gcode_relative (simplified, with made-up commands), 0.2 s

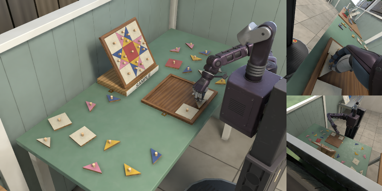R 321 -111 43, 0 0 -100, -2 100 0, 4, tips 13 31 105, 21 47 106, 5 48 105, -9 35 50, -18 34 45. Base. Camera -301 928 1011, 55 -55 -63, -70 -71 1

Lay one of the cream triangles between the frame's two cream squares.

G91 G1 X0.1 Y0.0 Z-5.3 A0.0 B0.0 C0.0 S0.0
